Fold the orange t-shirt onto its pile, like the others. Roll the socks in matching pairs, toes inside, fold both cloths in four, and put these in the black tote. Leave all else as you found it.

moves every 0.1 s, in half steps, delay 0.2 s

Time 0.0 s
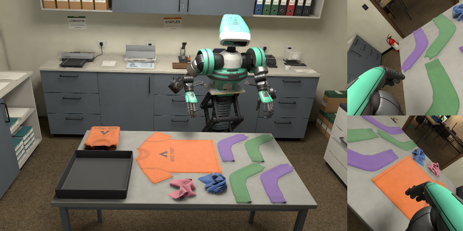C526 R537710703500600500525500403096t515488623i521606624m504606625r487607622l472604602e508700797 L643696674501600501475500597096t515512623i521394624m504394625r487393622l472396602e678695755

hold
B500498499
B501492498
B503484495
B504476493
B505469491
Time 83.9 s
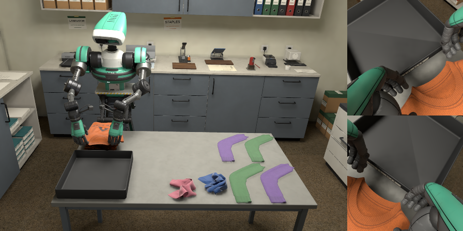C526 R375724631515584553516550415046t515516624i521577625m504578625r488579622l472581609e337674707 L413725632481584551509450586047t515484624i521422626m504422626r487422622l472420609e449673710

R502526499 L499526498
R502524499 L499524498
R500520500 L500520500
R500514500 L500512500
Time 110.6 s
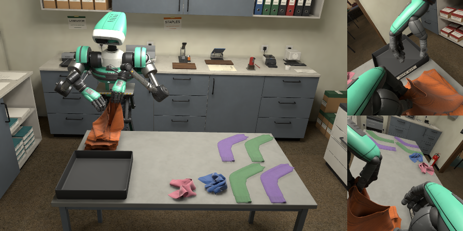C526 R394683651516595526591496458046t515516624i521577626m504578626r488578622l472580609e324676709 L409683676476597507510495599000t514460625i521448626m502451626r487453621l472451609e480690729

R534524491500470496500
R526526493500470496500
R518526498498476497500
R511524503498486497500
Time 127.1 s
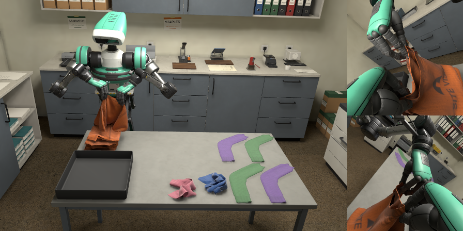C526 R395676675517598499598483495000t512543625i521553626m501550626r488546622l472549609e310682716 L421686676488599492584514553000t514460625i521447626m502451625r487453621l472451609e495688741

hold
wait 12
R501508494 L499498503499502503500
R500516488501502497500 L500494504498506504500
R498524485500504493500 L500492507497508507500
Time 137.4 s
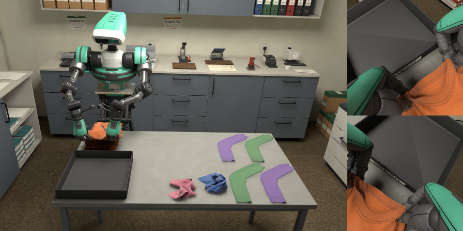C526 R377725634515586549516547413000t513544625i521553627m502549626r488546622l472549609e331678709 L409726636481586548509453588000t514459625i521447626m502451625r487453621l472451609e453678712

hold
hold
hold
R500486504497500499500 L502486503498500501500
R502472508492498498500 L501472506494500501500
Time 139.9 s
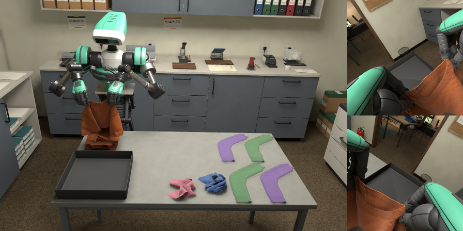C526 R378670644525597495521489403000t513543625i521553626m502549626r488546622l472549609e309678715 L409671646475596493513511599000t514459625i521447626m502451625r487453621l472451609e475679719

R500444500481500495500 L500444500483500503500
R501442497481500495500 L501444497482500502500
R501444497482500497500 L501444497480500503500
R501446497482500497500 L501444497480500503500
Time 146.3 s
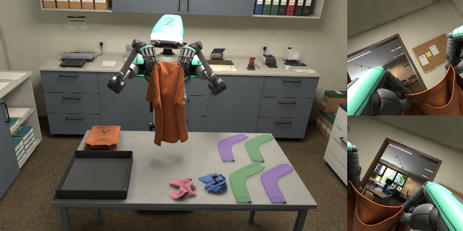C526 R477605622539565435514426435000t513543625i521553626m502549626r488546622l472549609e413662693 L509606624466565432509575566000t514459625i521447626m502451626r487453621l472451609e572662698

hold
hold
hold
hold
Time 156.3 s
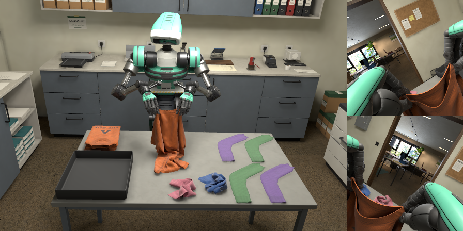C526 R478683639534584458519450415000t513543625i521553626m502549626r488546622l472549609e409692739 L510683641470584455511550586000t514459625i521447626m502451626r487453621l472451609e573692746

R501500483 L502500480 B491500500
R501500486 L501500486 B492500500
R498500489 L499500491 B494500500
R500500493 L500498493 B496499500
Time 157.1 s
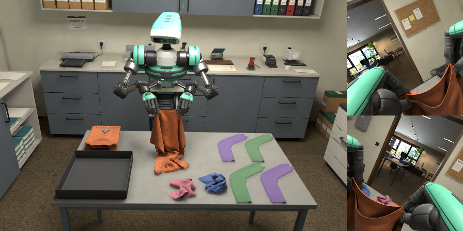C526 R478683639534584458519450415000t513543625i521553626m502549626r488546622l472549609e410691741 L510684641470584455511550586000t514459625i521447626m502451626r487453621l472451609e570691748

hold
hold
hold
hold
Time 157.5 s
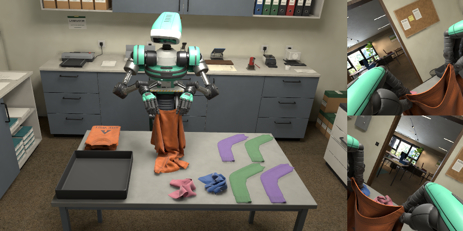C526 R478683639534584458519450415000t513543625i521553626m502549626r488546622l472549609e410691741 L510684641470584455511550586000t514459625i521447626m502451626r487453621l472451609e570691748

hold
hold
hold
hold
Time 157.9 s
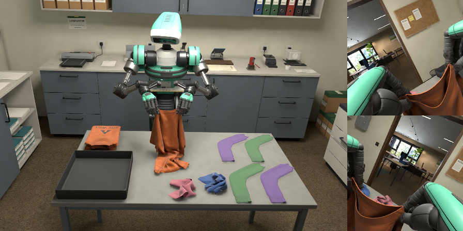C526 R478683639534584458519450415000t513543625i521553626m502549626r488546622l472549609e410691741 L510684641470584455511550586000t514459625i521447626m502451626r487453621l472451609e570691748

hold
hold
hold
hold
hold
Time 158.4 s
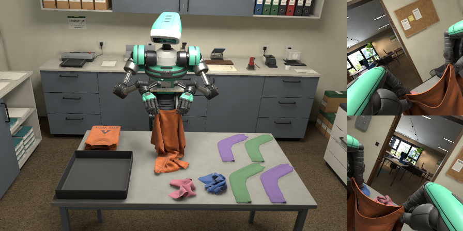C526 R478683639534584458519450415000t513543625i521553626m502549626r488546622l472549609e410691741 L510684641470584455511550586000t514459625i521447626m502451626r487453621l472451609e570691748

hold
hold
hold
hold
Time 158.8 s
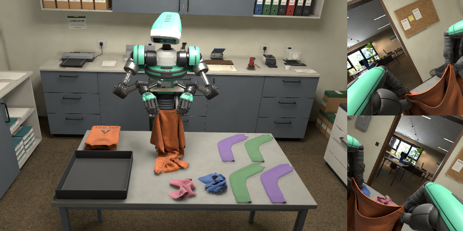C526 R478683639534584458519450415000t513543625i521553626m502549626r488546622l472549609e410691741 L510684641470584455511550586000t514459625i521447626m502451626r487453621l472451609e570691748

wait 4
R500506512 L500506512
R500512523503500501500 L499512524503500501500
R499520536506500501500 L499520536504500500500
R497524544506500501500 L498524543506500499500
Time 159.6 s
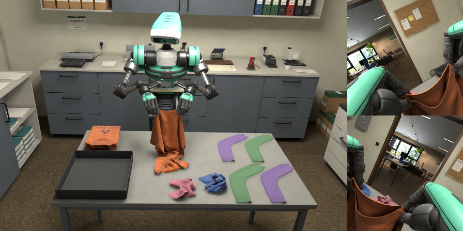C526 R478684640534584458519450415000t513543625i521553626m502549626r488546622l472549609e410691742 L510685642470584456511550586000t514459625i521447626m502451626r487453621l472451609e571691749

R498530546506500501500 L498528546506500499500
R498528546506500501500 L498528546504500500500
R498530546506500501500 L498530546504500500500
R499530545506500501500 L499530545506500499500
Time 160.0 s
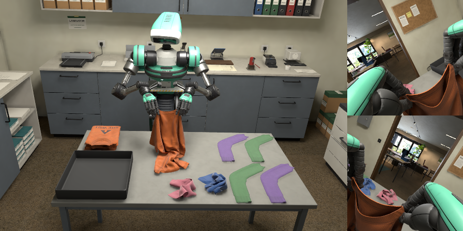C526 R478689650533586462520454413000t513543625i521553626m502549626r488546622l472549609e407695747 L510690652470586459512546588000t514459625i521447626m502451626r487453621l472451609e573695754

R498530543506500501500 L498530543506500499500
R497530544506500501500 L498532543506500499500
R497532544506500501500 L497532544507500500500
R498532543506500501500 L497532544
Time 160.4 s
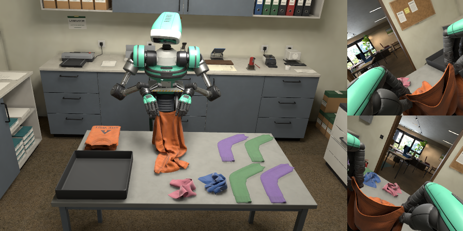C526 R478696659533588465520457412000t513543625i521553626m502549626r488546622l472549609e403699753 L510697661471588462512543590000t514459625i521447626m502451626r487453621l472451609e576699761

R498532543506500501500 L498532543506500499500
R498532543506500501500 L498534543506500499500
R498534543506500501500 L497534542506500499500
R497534542506500501500 L497534542504500500500
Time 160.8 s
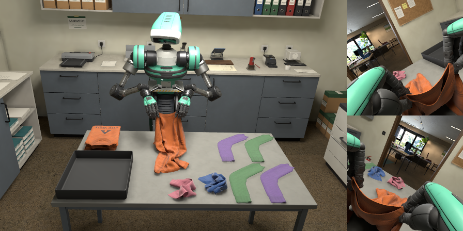C526 R477703669532589468520461410000t513543625i521553626m502549626r488546622l472549609e400702760 L509704671471589465512539591000t514459625i521447626m502451626r487453621l472451609e579702768

R497534542506500501500 L497534542504500500500
R497536542506500501500e483502529 L497536542506500499500e514504531
R497536542506500501500 L497536542506500499500
R499536540506498501500 L496536540506500499500
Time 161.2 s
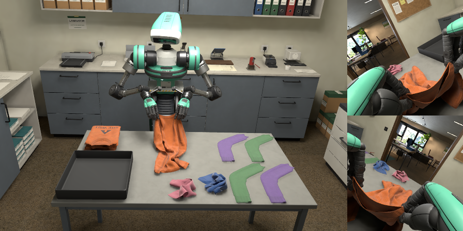C526 R477711678531591471520464409000t513543625i521553626m502549626r488546622l472549609e398705768 L509712680472591468512536593000t514459625i521447626m502451626r487453621l472451609e581705776

R499538540507498503500 L496536540507502500500
R499538540506500501500 L498536539
R498538539506500501500 L498538539504500500500
R498538539506500501500 L498538539506500499500
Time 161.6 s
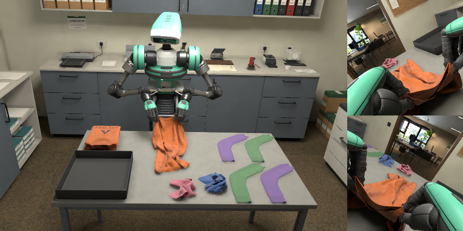C526 R476720688530592475521468407000t513543625i521553626m502549626r488546622l472549609e394706777 L508721690472592473512532594000t514459625i521447626m502451626r487453621l472451609e584706784

R497538537506500501500 L497540537506500499500
R497540537506500501500 L499542536506500499500
R499540536506500501500 L497540537506500499500
R500540538506500501500 L497540537504500500500
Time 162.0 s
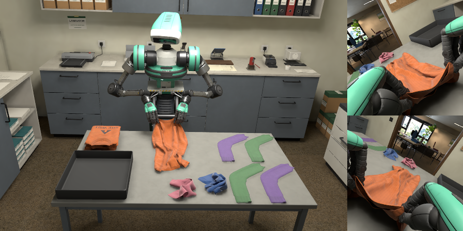C526 R476727695529593479521472406000t513543625i521553626m502549626r488546622l472549609e392706782 L508728697473593476512528595000t514459625i521447626m502451626r487453621l472451609e584706790

R498538539506500501500 L498538539504500500500
R498536539506500501500 L498538539504500500500
R497536542506500501500 L496536540506500499500
R497534542506500501500 L498534539506500499500
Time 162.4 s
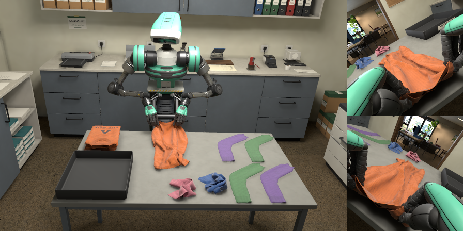C526 R476737705529594483521476405000t513543625i521553626m502549626r488546622l472549609e391706791 L507738707473594480513524596000t514459625i521447626m502451626r487453621l472451609e585707799

R499526533 L498526532504500500500
R499518522503500501500 L500518523
R500510512 L500508512e506496506
L499502503
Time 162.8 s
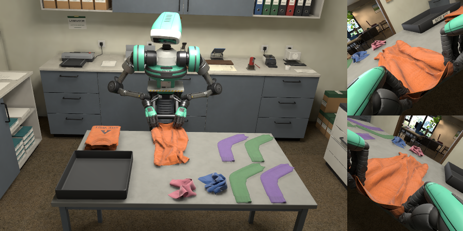C526 R475742712528595485521479405000t513543625i521553626m502549626r488546622l472549609e390706796 L507743713473595483513521597000t514459625i521447626m502451626r487453621l472451609e585706803

hold
L500500500
hold
hold
hold
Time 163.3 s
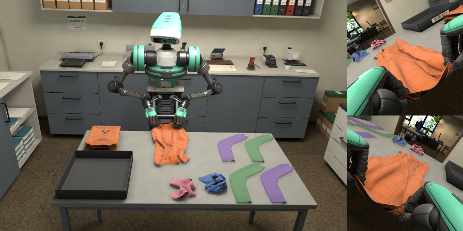C526 R475743712528595486521479405000t513543625i521553626m502549626r488546622l472549609e390706797 L507744714474595483513521597000t514459625i521447626m502451626r487453621l472451609e586706804

R502500499
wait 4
Rt506530486i498480491m503491495r500501500l500501500 Lt504469485i498520491m502508495r500499500l500499500
Rt504517493i499489495m502497497r500505500l500504500 Lt503482492i499511495m502502497r500496501l500496500
Rt503500499i500502500m502504499r500507500l500506500 Lt501497498i500501498m502496499r500492500l499494500
Rt502494500i500503499m501506499r500507500l500507500 Lt501504500i500495500m502494500r500493500l500493500
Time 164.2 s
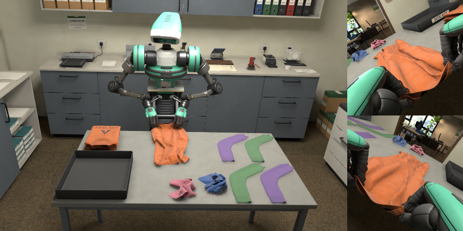C526 R475743712528595486521479405000t513544625i521553627m502549626r488547622l472549609e390706797 L507744714474595483513521597000t514459625i521447626m502451625r487453621l473450609e586706804

Rt502493499i499501498m502505499r500506500 Li499498499m501495500r500494500l500494500
Rt501493499l500504500 Lt500505500i499499499m501496500
Rt500497500m500501500 Lt500502500m500498500
Rt500500501 Lm500500501
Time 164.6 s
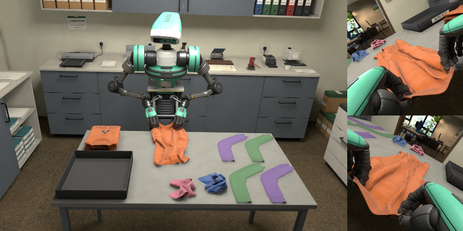C526 R475743712528595486521479405001t515540624i521556625m504555625r488554622l472556609e390706797 L507744714474595483513521597002t515461624i521443626m504445625r487445621l472443609e586706804

Rt500498501i500503501m500502501r500503500l501503500 Lt500502500i500498500m500498500r501497500l500497500
R499498503m500502500 L499498503m500498500
Rt500496500i500505501m500505500r500505500l500505500 Lt500504500i500495501m500495500r500495500l500495500
Rt500497500
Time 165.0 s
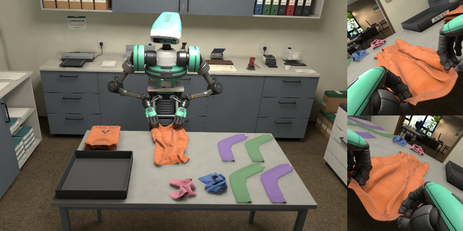C526 R475743712528595486521479405006t515536625i521557625m504557625r488558622l472560609e390706797 L507744714474595483513521597006t515464624i521443625m504443625r488442622l472440609e586706804

R500498500 Li500497500
hold
Lt500501500
hold
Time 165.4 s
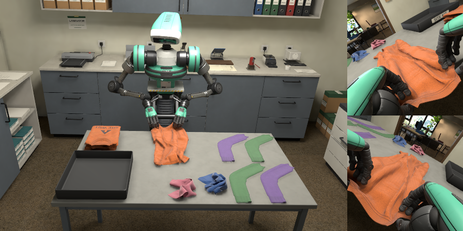C526 R475743713528595486521479405014t515533625i521561626m504562625r488562622l472564609e390706797 L507744715474595483513521597014t515467624i521439625m504438626r487438622l472436609e586706804

Rt500497500i500503500m500503500r500503500l500503500 L500498500t500503500i500497500m500497500r500497500l500497500
R500498500 L501496502t500503500
R500496500t500496500i500504500m500504500r500504500l500504500 Lt500505500i500495500m500495500r500495500l500495500
Rt500496500i500504500m500504500r500504500l500504500 L500496500
R501496502t500496500 L500496500t500505500i500496500m500496500r500496500l500495500
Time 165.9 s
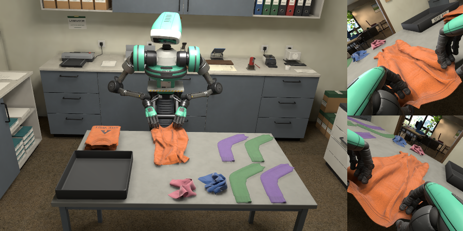C526 R475742713528595486521479405020t515529625i521564626m504565625r488565622l472567609e390706797 L507743715474595483513521597021t515471624i521435625m504435626r487435622l472433609e586706804

R501496502t500495500i500505500m500504500r500504500l500504500 L500494500t500504500i500496500m500496500r500496500l500496500
R498492501i500503500 L500492500t500505500i500496500m500496500r500496500l500496500
R497486499t500495500i500505500m500505500r500505500l501505500 L500486500t500504500i500496500m500496500r500496500l500496500
R494480499t500497500i500503500m500503500r500503500 L504480500t500504500i500496500m500496500r500496500l500496500
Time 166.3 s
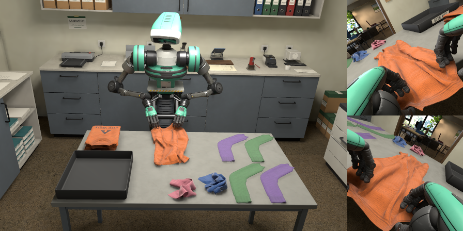C526 R476742713528595486521479405029t515525625i521569626m504569625r488569622l472571609e390706797 L507742715474595483513521597030t515475624i521431625m504430626r487430622l472428609e586706804

R494472499t501495500i500505500m500505500r500506500l500506500e487490487 L507472500t501505500i500495500m500496500r500495500l500495500
R492466498t501497500i500503500m500503500r500503500l500503500 L509466499m500496500
R492462498t500494500i500506500m500506500r500506500l500505500 L509464499t500505500i500495500m500495500r500495500l500495500
R491462496501500502500t500497500i500503500m500503500r500502500l500502500 L511462498502500499500t500504500
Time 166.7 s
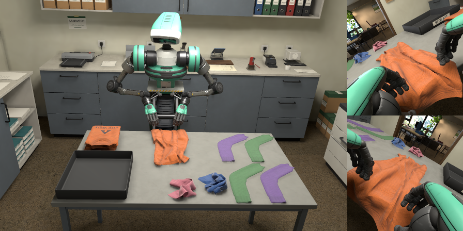C526 R474736713528595486521479405040t515520625i521574626m504574625r488575622l472578610e387704795 L508737715473595483513521597042t515481624i521424625m504425626r487424622l472422609e588704803

R490462495502500503500t500495500i500505500m500505500r500505500l500505500 L511460498503500498500t500505500i500496500m500496500r500496500l500496500
R489462490504500507500i500502500m500502500r500503500l500503500 L514462492506500494500i500497500m500497500r500497500l500497500
R487460482505500509500t500496500i500503500m500503500r500504500l500503500 L514462484506500491500
R486458473508500509500t500497500i500503500m500503500l500502500 L518460475508498490500t500502500i500498500m500498500r500498500l500498500
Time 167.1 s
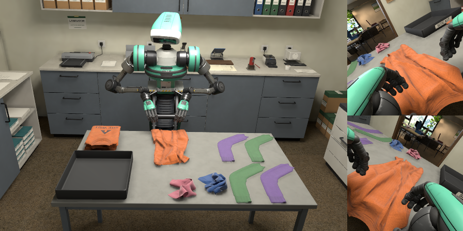C526 R472729712526596487522481404049t515515625i521579626m504579625r488579622l472582610e386703793 L510729714475595484513519597051t515486624i521420625m504420626r487420622l472418609e590703801

R485458464509502511500 L520456467510498489500
R484456456507502512500t500498500r500502500l500502500 L523456458510500489500t500502500i500498500m500498500r500498500
R482456448507500512500 L528456450510500489500
R478454441507500512500t500498500i500501500m500501500r500502500l500502500 L533454442510500489500t500502500l501499500
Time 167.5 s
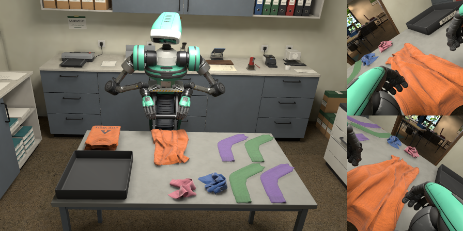C526 R468719705518598492522488403055t515512625i521582626m504582625r488582622l472585610e388702779 L515720707483598491513511598056t515488624i521418625m504418626r487417622l472415609e589703788

R476452435509500511500 L534450437507500489500t500501500i500499500
R475452429509500511500i500502500m500502500r500501500 L535450431507500489500t500502500i500498500m500499500r500498500l500498500
R475450421507502512500t500499500 L538448425508500490500t500501500
R472448416507502512500t500498500i500502500m500502500r500502500l500501500 L540446419508498490500t500502500m500498500
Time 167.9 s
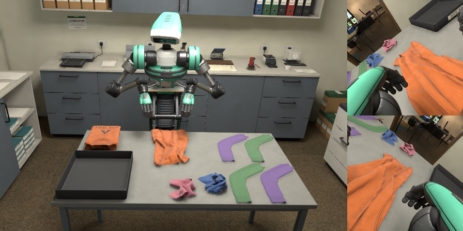C526 R463710693510599498523496403058t515510625i521583626m504583625r488584622l472587610e391700768 L522711696490599496514505599058t515490624i521417625m504417626r487416622l473414609e587700777

R472448412507500512500 L544446415507498489500t500501500
R475452421506500510500 L540452424508500490500t500501500i500499500r500499500l500499500
R481464442502500508500 L530462442505500492500
R488478465500500504500 L519476465501500494500
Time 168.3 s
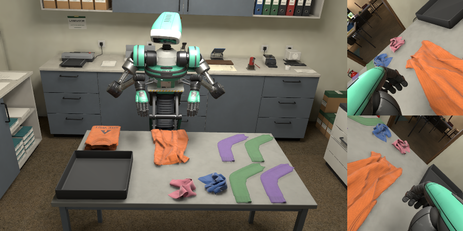C526 R456698673501600505522505403061t515508625i521585626m504585625r487586622l472588610e399691748 L532698677498600504513496599061t515491624i521415625m504415626r487415622l472412609e582691757

R494490487
hold
hold
R500498500
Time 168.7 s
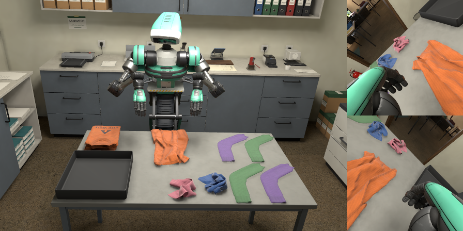C526 R455696669499600505522506403062t515508625i521585626m504585625r487586622l472588610e400688744 L534695672501600505513495599062t515492624i521415625m504415626r487414622l472412609e581688753

B502500500
B507500500
B514501500
B522501500
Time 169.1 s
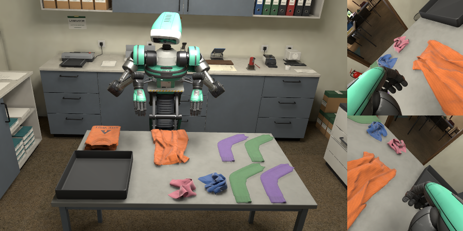C526 R455695668499600505522505403062t515508625i521585626m504585625r487586622l472588610e400688744 L534695672501600505513495599062t515492624i521415625m504415626r487414622l472412609e581688753

B528501500
B533501501
L500500496 B536502501
B537501501
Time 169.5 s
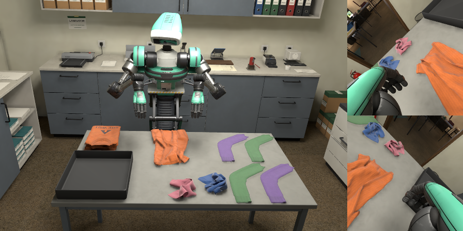C526 R456695658499600505522505403062t515508625i521585626m504585625r487586622l472588610e401688736 L535695662501600505513495599062t515492624i521415625m504415626r487414622l472412609e582688744

B535501500
B533501500
B530502500
B525501500
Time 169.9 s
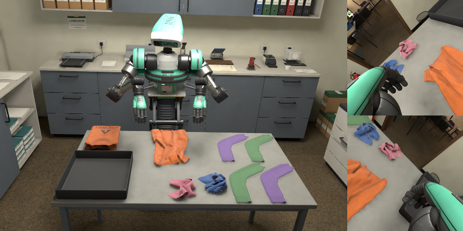C526 R457696641499600505522505403062t515508625i521585626m504585625r487586622l472588610e403688717 L537696644501600505513495599062t515492624i521415625m504415626r487414622l472412609e584688725

B518501500
B510500500
hold
hold
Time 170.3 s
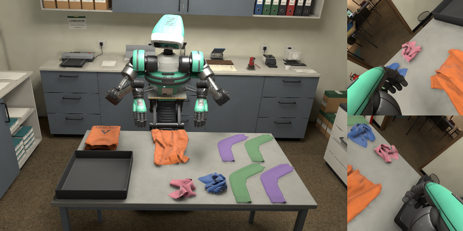C526 R458696632499600506523506403062t515508625i521585626m504585625r487586622l472588610e404688709 L538696636501600505513495599062t515492624i521415625m504415626r487414622l472412609e584688718

hold
hold
hold
hold
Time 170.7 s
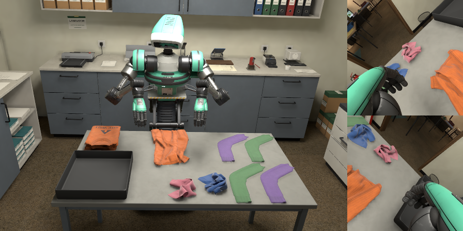C526 R458695633499600505523505403062t515508625i521585626m504585625r487586622l472588610e404688708 L538695637501600505513495599062t515492624i521415625m504415626r487414622l472412609e584688717

hold
hold
R507510493 L496510498l500501500
R517524482499502498500t500503500m500499500r500499500l500499500 L493522488499498503500t500499500i500501500m500501500r500501500
